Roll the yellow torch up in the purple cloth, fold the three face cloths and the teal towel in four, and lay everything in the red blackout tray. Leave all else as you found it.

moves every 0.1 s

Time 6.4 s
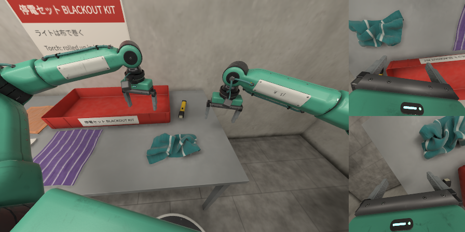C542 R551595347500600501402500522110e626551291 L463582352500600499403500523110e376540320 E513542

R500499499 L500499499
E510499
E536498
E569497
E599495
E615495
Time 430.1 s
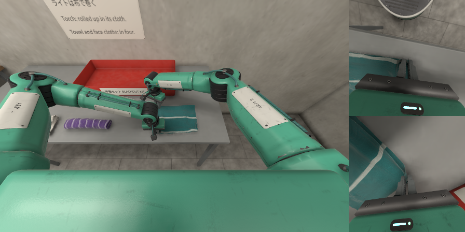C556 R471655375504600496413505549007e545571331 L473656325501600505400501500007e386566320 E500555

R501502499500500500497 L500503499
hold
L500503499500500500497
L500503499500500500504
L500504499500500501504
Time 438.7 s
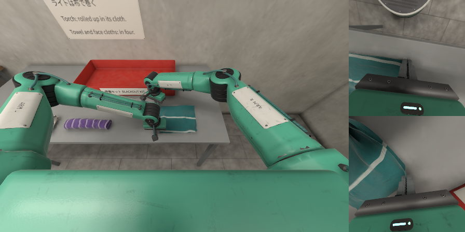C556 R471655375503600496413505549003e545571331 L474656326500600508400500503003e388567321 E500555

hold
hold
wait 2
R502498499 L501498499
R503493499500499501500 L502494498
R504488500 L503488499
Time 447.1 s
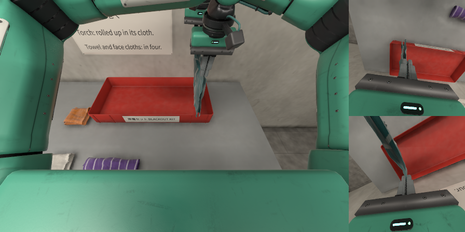C556 R523561383500600498404500527003e591521322 L524562332500600507400500503003e431515325 E500555

hold
hold
hold
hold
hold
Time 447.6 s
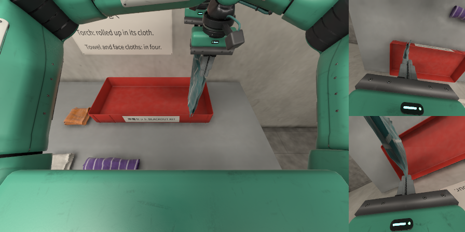C556 R523561383500600498404500527003e591521322 L524561332500600507400500503003e431515325 E500555

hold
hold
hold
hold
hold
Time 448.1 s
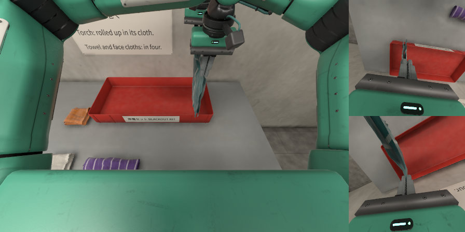C556 R523561383500600498404500527003e591521322 L524561332500600507400500503003e431515325 E500555

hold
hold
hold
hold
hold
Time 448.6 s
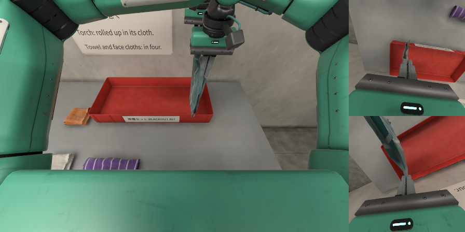C556 R523561383500600498404500527003e591521322 L524561332500600507400500503003e431515325 E500555

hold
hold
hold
R500499499 L500499499
R504499503 L504500504
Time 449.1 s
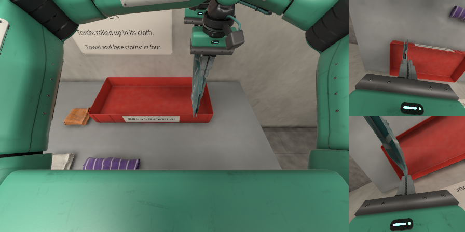C556 R523561383500600498404500527003e591521322 L524561332500600507400500503003e431515325 E500555

R509500509500499500500 L508500509
R514501516500498500500 L514501515
R518502520501498500500 L518501520500499500500
R520501521501498500500 L520501521
R520501521501498500500 L519501521
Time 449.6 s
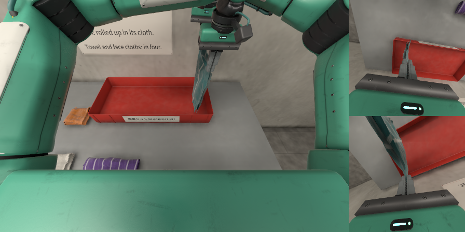C556 R529561391500600498403500525003e591523323 L530562340500600506400499502003e440517326 E500555

R519501520501497499500 L519501521
R519501520 L519502521
R519504519501498500500 L519505520501499499500
R519510517 L518510517
R517517512500499500500 L516516512e519509500
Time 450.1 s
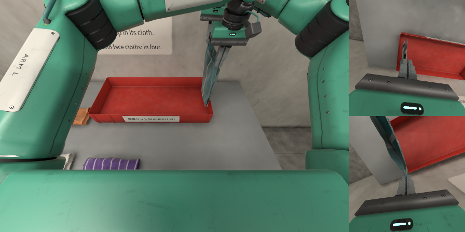C556 R541564403500600499402500521003e589526324 L542565352500600507400500502003e452521326 E500555

R514522507 L513522507
R508526503 L508526503
R503528501 L504528501500500500500
R500528499 L500529500
R498528498 L497529499
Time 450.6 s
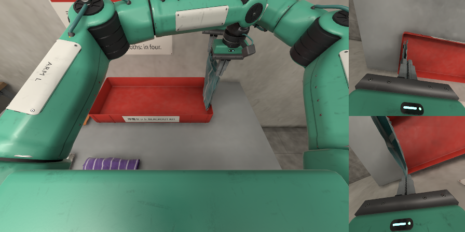C556 R546578405500600499402500521003e592533325 L546579355500600507400500502003e456528327 E500555

R493527498 L492527499e492513505
R486525498 L486524498
R479521499 L480520499
R475518499 L476518499
R474516499 L473517499
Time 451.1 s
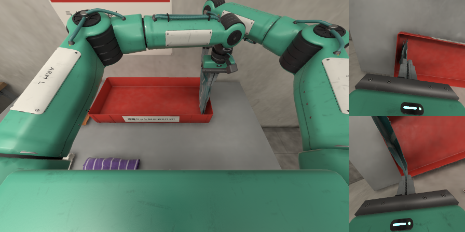C556 R538591405500600499402500521003e589539327 L539592355500600507400500502003e448533330 E500555

R474516498 L474517499
R475517498 L475516499
R476517498 L476517498e478507502
R477518498e480508505 L476519498
R478520498 L477519499
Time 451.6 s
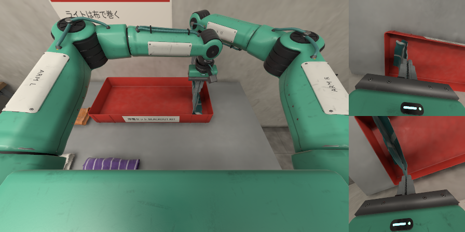C556 R527600405500600499402500521003e581543330 L528601355500600507400500502003e436537332 E500555

R478520499 L478520499
R478520498 L478520499
R478519498 L478521499
R478520498 L478520499
R478520499 L479520498
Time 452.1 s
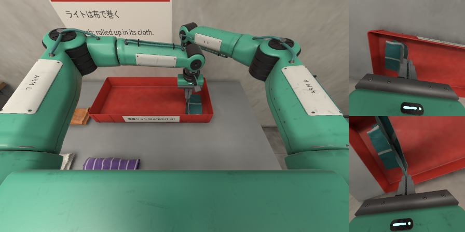C556 R515612405500600499402500521003e572549332 L515613355500600507400500502003e425543332 E500555

R479520499 L479520499e483510499
R480519498 L480519499e483507498
R482516498 L482517499
R487513498 L486513499
R491508499 L491508499
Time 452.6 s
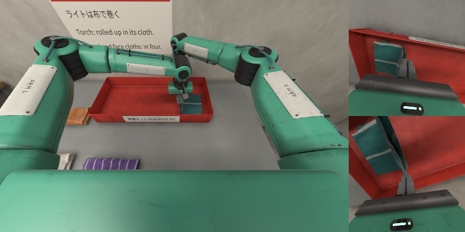C556 R505621405500600499402500521003e563554333 L506622355500600507400500502003e417547331 E500555

R496504498 L495504499
hold
hold
hold
R500499499
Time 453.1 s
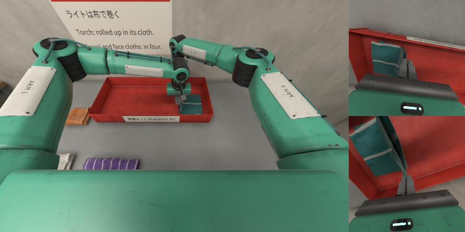C556 R504623405500600499402500521003e562555333 L504624355500600507400500502003e416547331 E500555

hold
hold
L501499499
hold
hold
hold
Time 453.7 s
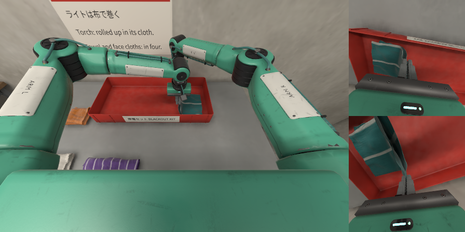C556 R504623405500600499402500521003e562555333 L505624355500600507400500502003e416547331 E500555

R506500498500498500500 L505500499
R513501498500496500500 L511501499
R520502498500494500500 L518503499500499500500
R524504498500493500500 L522505500
R525506497500493500500 L523508500501498500500
